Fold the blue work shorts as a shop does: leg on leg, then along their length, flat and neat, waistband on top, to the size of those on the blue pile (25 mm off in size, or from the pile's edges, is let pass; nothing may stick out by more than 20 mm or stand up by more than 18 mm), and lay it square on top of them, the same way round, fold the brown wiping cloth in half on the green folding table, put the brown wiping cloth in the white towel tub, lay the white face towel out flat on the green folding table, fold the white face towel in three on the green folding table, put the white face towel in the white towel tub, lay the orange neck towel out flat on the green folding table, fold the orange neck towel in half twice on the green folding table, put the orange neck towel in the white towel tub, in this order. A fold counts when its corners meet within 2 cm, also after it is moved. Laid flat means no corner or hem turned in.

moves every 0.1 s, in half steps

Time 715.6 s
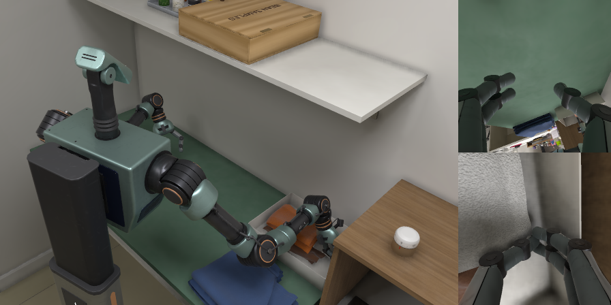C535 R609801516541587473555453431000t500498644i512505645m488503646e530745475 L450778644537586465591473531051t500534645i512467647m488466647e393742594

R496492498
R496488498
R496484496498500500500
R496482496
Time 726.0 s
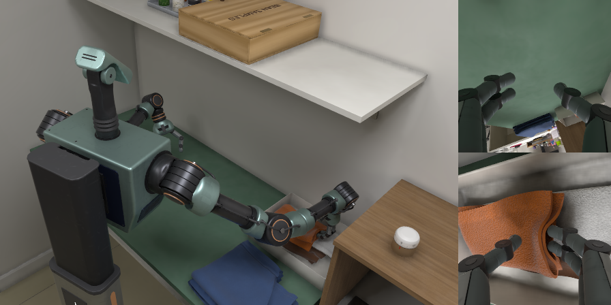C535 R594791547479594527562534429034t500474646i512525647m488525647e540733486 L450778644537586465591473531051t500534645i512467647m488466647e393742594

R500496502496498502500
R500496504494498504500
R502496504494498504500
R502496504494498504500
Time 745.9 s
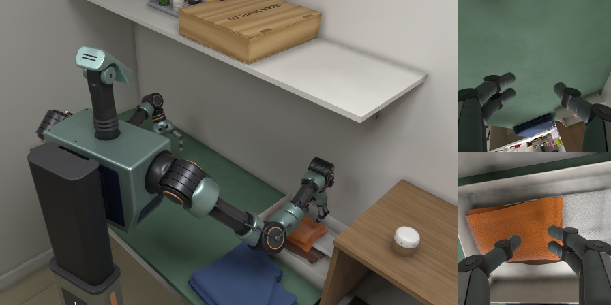C535 R589777552505599516565509425035t500473646i512525647m488525647e536739483 L450778644537586465591473531051t500534645i512467647m488466647e393742594

R504498500502500500500
R510500500502500502500
R518502502504502504500
R524506502506502506500
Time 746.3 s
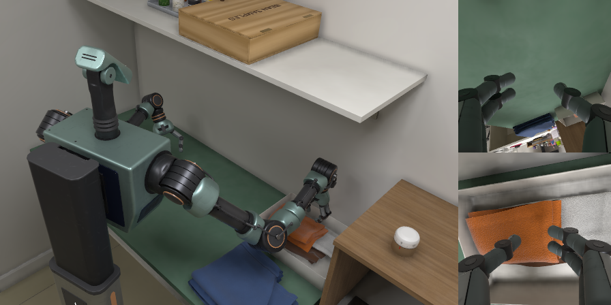C535 R591777552503598517565511425035t500473646i512525647m488525647e537738484 L450778644537586465591473531051t500534645i512467647m488466647e393742594

R528510503506502508500
R528512505506502508500
R522514504506502508500
R518516502506502508500
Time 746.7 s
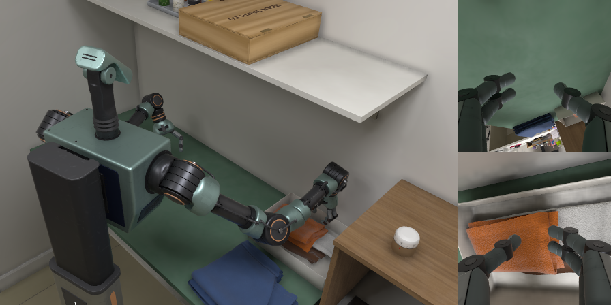C535 R597780553498598521563518424035t500473646i512525647m488525647e539734488 L450778644537586465591473531051t500534645i512467647m488466647e393742594

R512518502506502508500
R508520504506500508500
R504522502504500506500
R502522502502500506500
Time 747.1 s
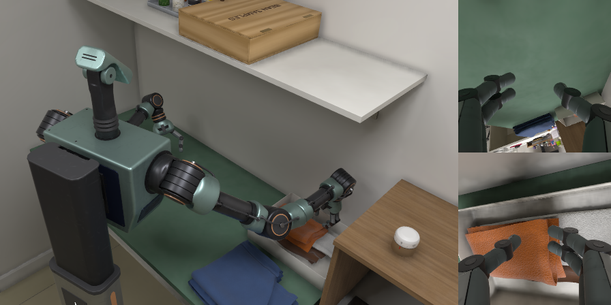C535 R600786554491596525561526425035t500473646i512525647m488525647e540732492 L450778644537586465591473531051t500534645i512467647m488466647e393742594

R500518500
R498512500500498502500
R496506498
R498502498
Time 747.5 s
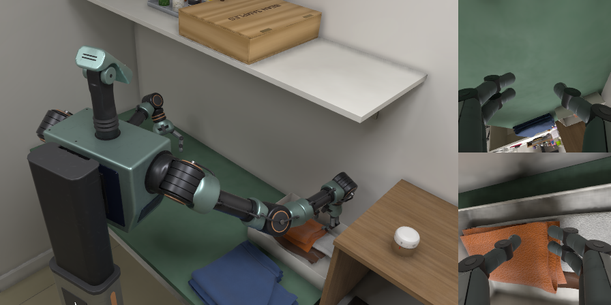C535 R600789554488596525561527425035t500473646i512525647m488525647e540731495 L450778644537586465591473531051t500534645i512467647m488466647e393742594

R498504498
R496506500
R496508500
R496508500
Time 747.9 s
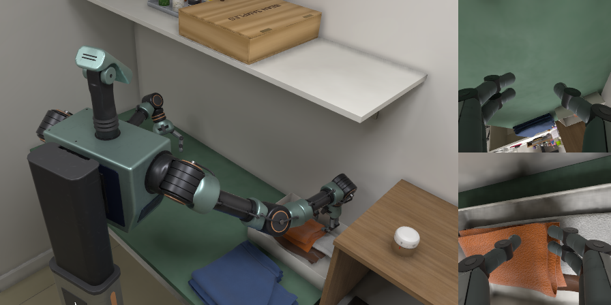C535 R600791554488596525561527425035t500473646i512525647m488525647e540731495 L450778644537586465591473531051t500534645i512467647m488466647e393742594

R496504500
R496502500
R498500498
hold
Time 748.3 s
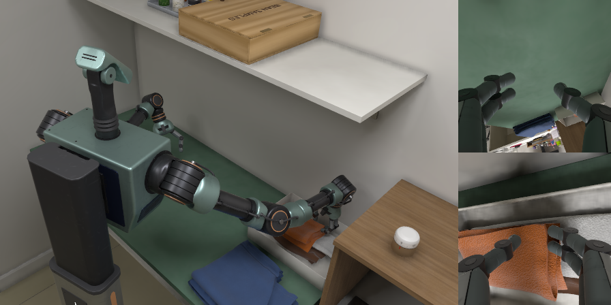C535 R600793554488596525561527425035t500473646i512525647m488525647e540731495 L450778644537586465591473531051t500534645i512467647m488466647e393742594

hold
hold
R494496500500496500500
R492498500500492502500
R492498502500490502500
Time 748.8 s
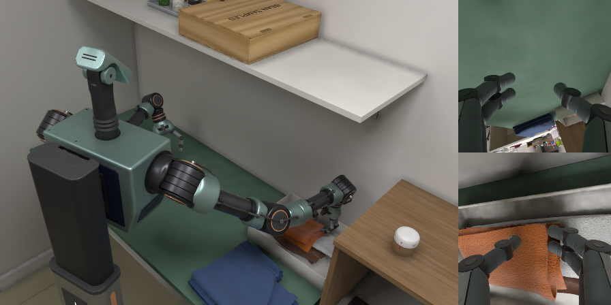C535 R599793555487596525563527427035t500473646i512525647m488525647e540731496 L450778644537586465591473531051t500534645i512467647m488466647e393742594

R494496502498492502500
R494496500498494500500
R494496500500494500500
R494494500
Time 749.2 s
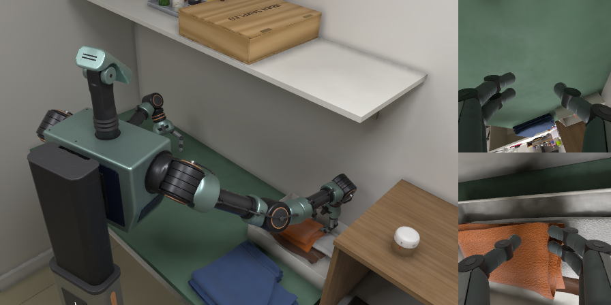C535 R598792555485596523567527431035t500473646i512525647m488525647e540730498 L450778644537586465591473531051t500534645i512467647m488466647e393742594

R494492502
R494490502
R494490500
R494490500
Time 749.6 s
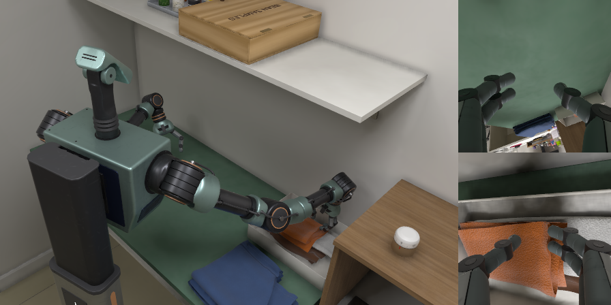C535 R598791556485596524567528431035t500473646i512525647m488525647e540730498 L450778644537586465591473531051t500534645i512467647m488466647e393742594

R496492500
R496494500
hold
hold
hold
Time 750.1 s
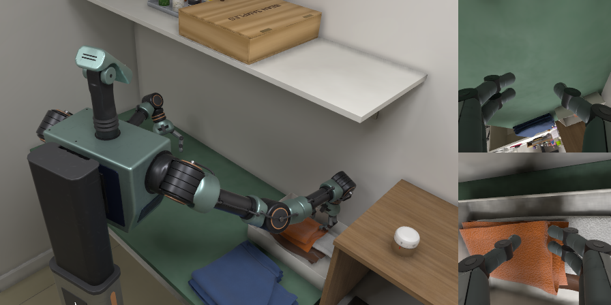C535 R597790556485596524567528431035t500473646i512525647m488525647e540730498 L450778644537586465591473531051t500534645i512467647m488466647e393742594

R498500498498500498500
R498502496498500496500
R498502498498500496500
R498502498496500496500
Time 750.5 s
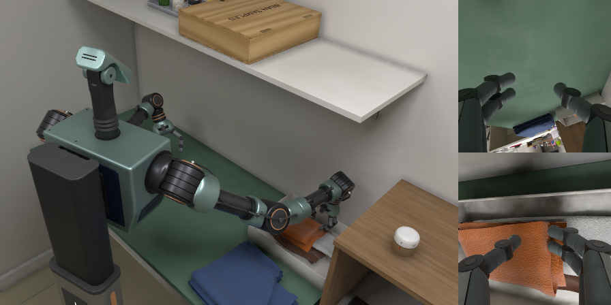C535 R598791556487597522567525430035t500473646i512525647m488525647e540731497 L450778644537586465591473531051t500534645i512467647m488466647e393742594

R498504498
R496504498496500496500
R496502500
R494502502498500498500
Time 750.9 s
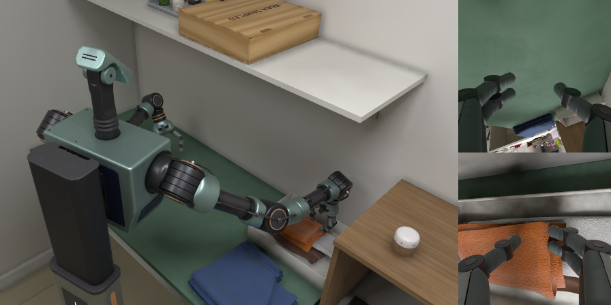C535 R598793556489597520568522430035t500473646i512525647m488525647e539732498 L450778644537586465591473531051t500534645i512467647m488466647e393742594

R494500502498500498500
hold
R496496500
hold
hold
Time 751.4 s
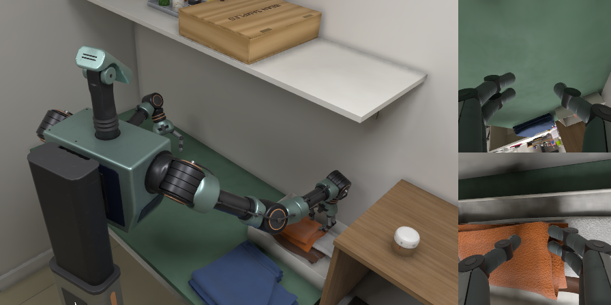C535 R597793556490598519568521430035t500473646i512525647m488525647e538732499 L450778644537586465591473531051t500534645i512467647m488466647e393742594

hold
R500498496
R502498494
R504496492
R504496492
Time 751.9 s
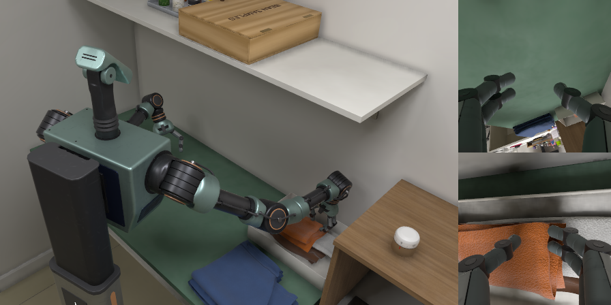C535 R598793556490598519568521430035t500473646i512525647m488525647e539732498 L450778644537586465591473531051t500534645i512467647m488466647e393742594

R504496492500500498500
R502496492498502494500
R504494492496504492500
R506492494494504490500
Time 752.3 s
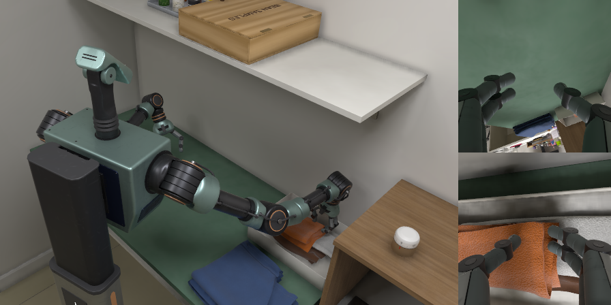C535 R599792554493598517568517429035t500473646i512525647m488525647e539733497 L450778644537586465591473531051t500534645i512467647m488466647e393742594

R504492494494502490500
R500494496496502492500
R500494496496502494500
R502494494494502492500
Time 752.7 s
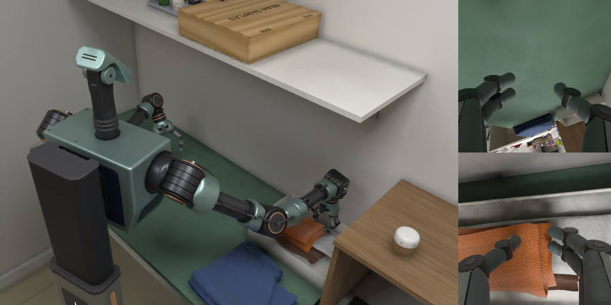C535 R601792553499599514567511427035t500473646i512525647m488525647e538734496 L450778644537586465591473531051t500534645i512467647m488466647e393742594

R504494494492502490500
R504492494490502488500
R504492492490502488500
R502494492490502488500
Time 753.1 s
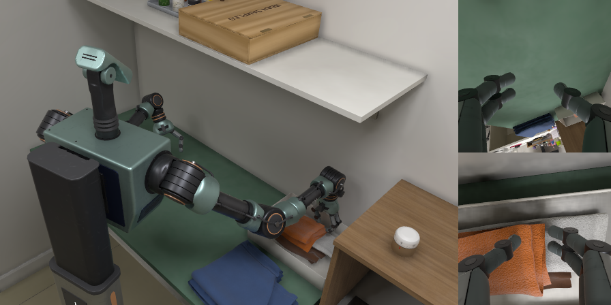C535 R602791552508599507567500425035t500473646i512525647m488525647e536735496 L450778644537586465591473531051t500534645i512467647m488466647e393742594

R502494492490502488500
R502494494492502490500
R502494496496502492500
R500496498496500494500
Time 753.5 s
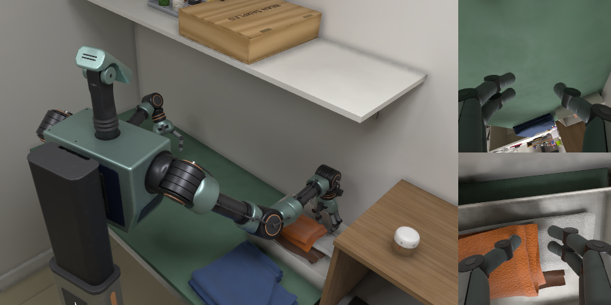C535 R604790551515599501565491425035t500473646i512525647m488525647e535737497 L450778644537586465591473531051t500534645i512467647m488466647e393742594

hold
hold
R500496498
hold
